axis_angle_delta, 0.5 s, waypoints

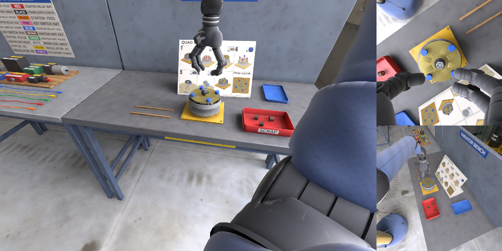R 582 -607 205, 1 0 -100, 100 2 1, 50, tips 0 -37 160, 15 36 161, -15 35 162. Base. Head -43 39. Camera 116 -65 484, 57 -53 -63, -68 -73 0

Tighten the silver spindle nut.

position: 0.0 0.0 2.9; rotation: 0.23 0.97 0.02 0.2; gripper: 5.0; thumb: 0.0 -0.1 0.0; index: 0.0 0.0 0.0; middle: 0.0 0.1 0.0
